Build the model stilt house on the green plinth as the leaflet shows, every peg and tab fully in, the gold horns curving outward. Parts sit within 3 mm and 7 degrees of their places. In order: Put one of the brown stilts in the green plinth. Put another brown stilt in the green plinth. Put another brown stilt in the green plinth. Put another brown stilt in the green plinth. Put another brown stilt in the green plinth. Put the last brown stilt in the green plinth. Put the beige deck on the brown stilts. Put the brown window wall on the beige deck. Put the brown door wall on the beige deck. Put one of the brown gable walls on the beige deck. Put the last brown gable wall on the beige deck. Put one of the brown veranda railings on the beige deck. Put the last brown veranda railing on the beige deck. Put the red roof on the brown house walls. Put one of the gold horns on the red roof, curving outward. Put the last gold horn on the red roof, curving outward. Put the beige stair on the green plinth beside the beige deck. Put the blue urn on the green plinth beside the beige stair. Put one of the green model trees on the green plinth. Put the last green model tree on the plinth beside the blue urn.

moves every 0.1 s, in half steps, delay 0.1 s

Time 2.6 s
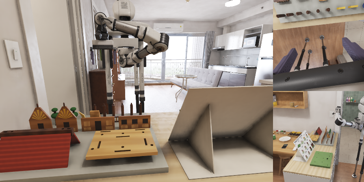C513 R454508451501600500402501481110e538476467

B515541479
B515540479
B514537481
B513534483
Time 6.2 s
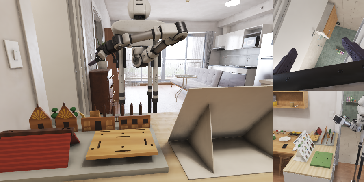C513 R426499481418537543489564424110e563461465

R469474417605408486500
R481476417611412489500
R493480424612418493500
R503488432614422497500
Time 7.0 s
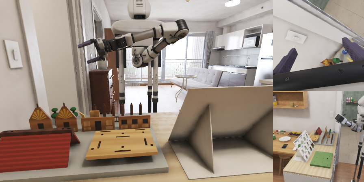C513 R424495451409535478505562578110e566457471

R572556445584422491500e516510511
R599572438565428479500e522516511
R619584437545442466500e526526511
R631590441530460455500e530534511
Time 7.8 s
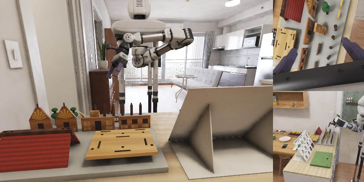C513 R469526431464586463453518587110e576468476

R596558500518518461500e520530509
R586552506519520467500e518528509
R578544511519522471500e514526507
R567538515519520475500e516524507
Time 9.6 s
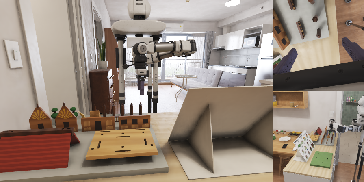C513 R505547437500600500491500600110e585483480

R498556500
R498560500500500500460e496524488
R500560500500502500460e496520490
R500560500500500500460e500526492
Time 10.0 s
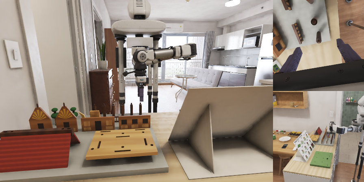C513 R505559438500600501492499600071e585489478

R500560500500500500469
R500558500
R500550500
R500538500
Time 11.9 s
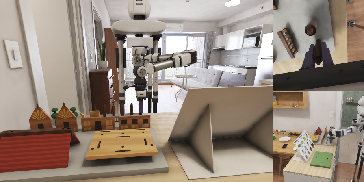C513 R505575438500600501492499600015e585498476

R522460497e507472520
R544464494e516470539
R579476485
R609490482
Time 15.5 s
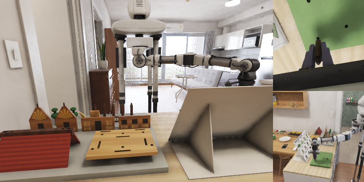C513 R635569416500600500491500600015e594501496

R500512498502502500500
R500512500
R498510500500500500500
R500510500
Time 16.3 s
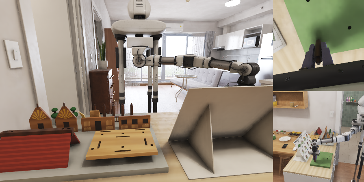C513 R635573415500600501492499600015e594504495

R500510500
hold
hold
R500502500500500500517
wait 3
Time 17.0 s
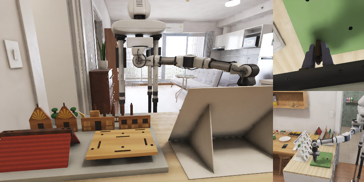C513 R635575415500600501492499600015e594505495

hold
hold
hold
hold
R500476500
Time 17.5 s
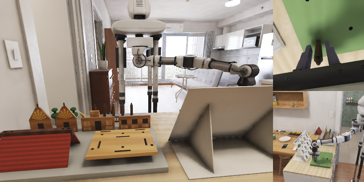C513 R635575415500600501492499600032e594505495

R498450500
R484428503e503454516
R462426506
R425450511
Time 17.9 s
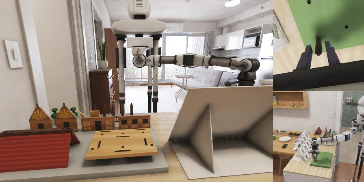C513 R633566415500600500492500600032e594500497

R393480514e512478553
R377500517e510484550
R373502519e506484540
R373504519e503486530
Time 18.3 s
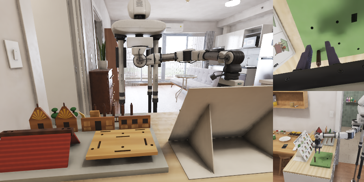C513 R610560419501600500492500600032e597493509

R373500519e501488520
R373502519e500488510
R373500517e498488500
R371502517e496490488
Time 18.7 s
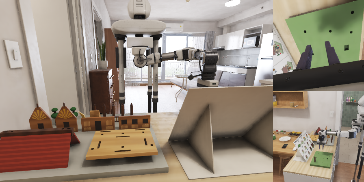C513 R587560423501600500491500600032e597490512

R371502517e495492478
R373500517e495492474
R373500517e492492462
R371500517e490492454
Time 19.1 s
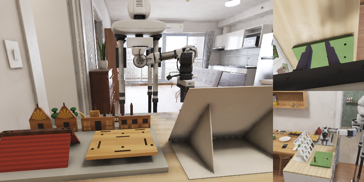C513 R560560427501600500491500600032e596488509

R373502517e484494441
R373502519e479496431
R373500519e473496423
R373500519e467498417
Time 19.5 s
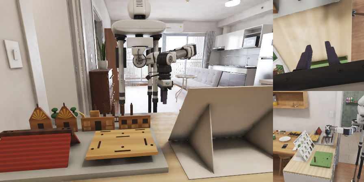C513 R533560431501600500491500600032e593486497

R375500517e456496408
R379500517e450496408
R385500517e444500410
R407500514e451500428
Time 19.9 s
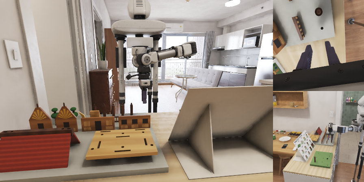C513 R507560434501600500491500600032e584485478

R436500509
R466500505
hold
hold
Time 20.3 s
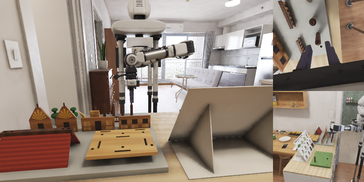C513 R492560437501600500491500600032e576485466

hold
R502522498
R502546498502500498500
R500560498
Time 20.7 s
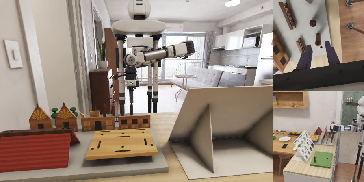C513 R492561437500600500491500600032e576486466

R500560498500500500500
R500548500e498518494
R500532502e498510496
R500516500
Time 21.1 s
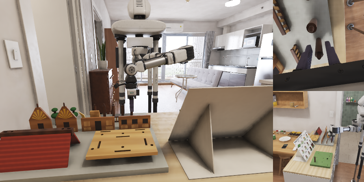C513 R492573436501600501491499600032e575492464

R500504500
hold
R500500500500500500468
R500500500
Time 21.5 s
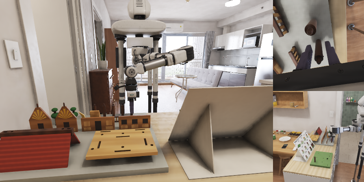C513 R492575437501600501491499600032e575493463

hold
hold
hold
hold
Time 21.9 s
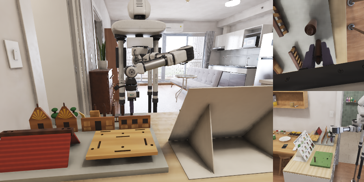C513 R492575437501600501492499600015e575493463

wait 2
R500484500
R502468500
R518460501
R542464500
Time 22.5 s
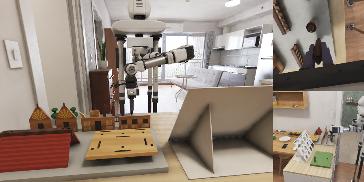C513 R493571437501600501492499600015e575492464

R576478499e547480568
R602492500e558486590
R618498501e560492605
R622500501e550496604
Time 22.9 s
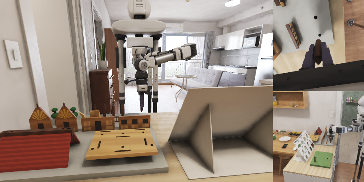C513 R510567437500600501492499600015e584488477

R622498499e540492602
R622498499e530494595
R622498499e522496587
R622498501e517498581
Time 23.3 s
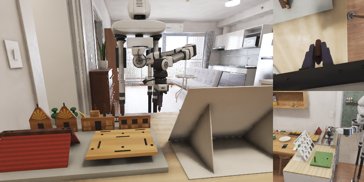C513 R536567436500600501492499600015e594487499

R622498501e513500575
R622498501e507502562
R620498499e506504554
R620498499e504506546
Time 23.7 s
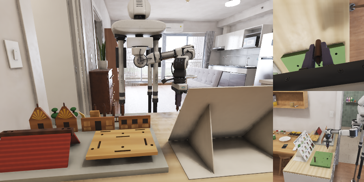C513 R562566436500600501492499600015e596487515

R622498499e503506536
R622498501e501504526
R620498501e501508520
R620498499e502512512
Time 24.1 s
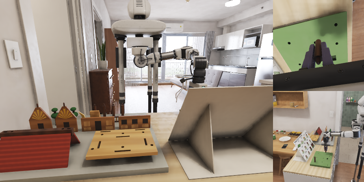C513 R587566436500600501492499600015e597489523

R622498499e502512502
R620498501e502514492
R616498501e503516486
R608500498498500498500e501512482
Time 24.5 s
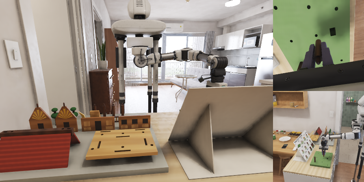C513 R613566436500600501492499600015e598491524

R580512497
R548526498
R522520499
hold
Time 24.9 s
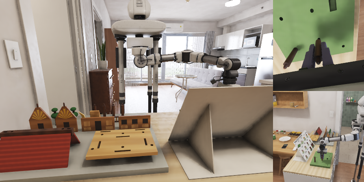C513 R628569436500600501492499600015e598495520

hold
hold
R500502500
R500506500
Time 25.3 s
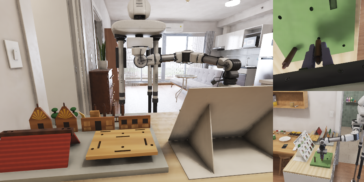C513 R628569436501600500492500600015e598496520

R500510500
R500510500
R500510500
R498510500
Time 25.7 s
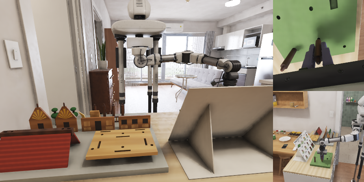C513 R628571436501600500492500600015e598497520

R498510500
R500512500
R502512500
R500512500
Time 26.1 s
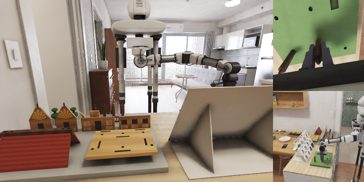C513 R628573436501600501492499600015e598498520

R500512500
R500508500
hold
hold
R500504500500500502517
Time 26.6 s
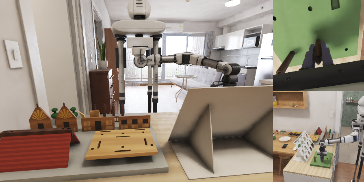C513 R628575436501600500492500600015e598499520

hold
hold
hold
hold
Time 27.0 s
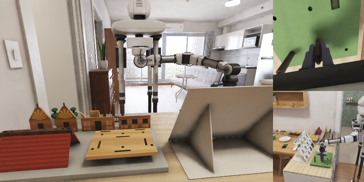C513 R628575436500600500492499600029e598500520

R500500500
hold
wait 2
R500474500e500482498
R496448500e498464504
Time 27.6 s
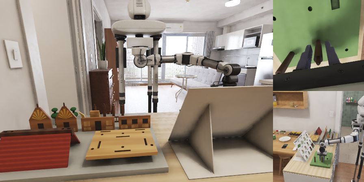C513 R628575436500600500492500600032e598500520

R480428499
R458428500
R420450499e495462522
R388482499e495470524
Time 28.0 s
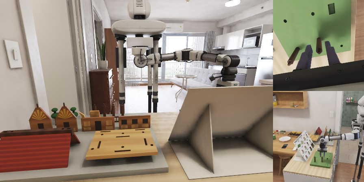C513 R622561436500600500491500600032e597490523

R370498499502500500500e497482514
R368502499e498484506
R368502499e498488498
R368502499e497486486
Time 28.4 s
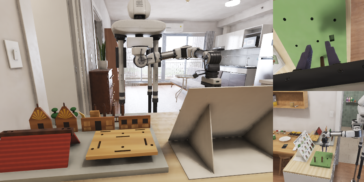C513 R599560436501600501492499600032e597486525

R368500497e497486476
R368500497e497488466
R366500497e498490458
R368502499e494490446
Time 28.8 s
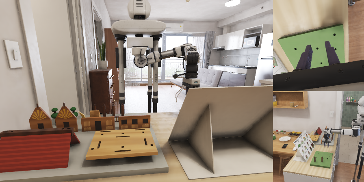C513 R571560436501600501491499600032e596483520

R368502499e491492434
R368500499e487494425
R368500499e481494415
R368500499e476496407
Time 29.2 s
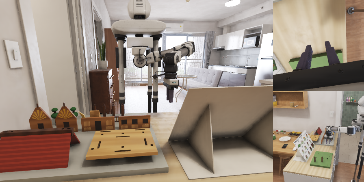C513 R543560436501600501491499600032e594481507

R368500497e466494399
R370500499e456498394
R370498499e446498392
R370498499e434502389
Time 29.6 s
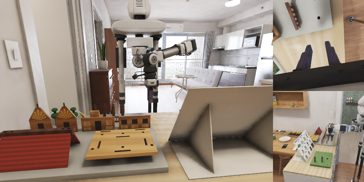C513 R515560436501600501491499600032e587480486

R372500499e426500393
R380500499e424500405
R404500500e433502427
R432500499e448504450
